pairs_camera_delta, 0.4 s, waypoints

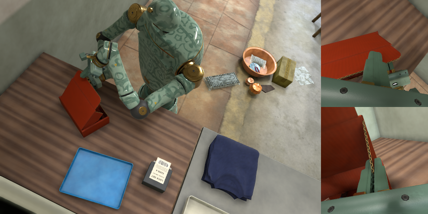R -454 -114 1242, -83 43 -37, -55 -75 36, 3. L -366 -152 1087, -73 41 55, -16 -88 45, 0. Base. Camera 1226, 18 -47 -86

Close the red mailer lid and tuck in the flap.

R: position x=-1 y=+1 z=+2 rotation rx=+0.7 ry=+0.6 rz=+0.2 grip=+3 | L: position x=-5 y=+4 z=+14 rotation rx=+0.1 ry=-0.1 rz=+0.3 grip=+4 | base forward=+0 left=+0 turn_left=+0.0
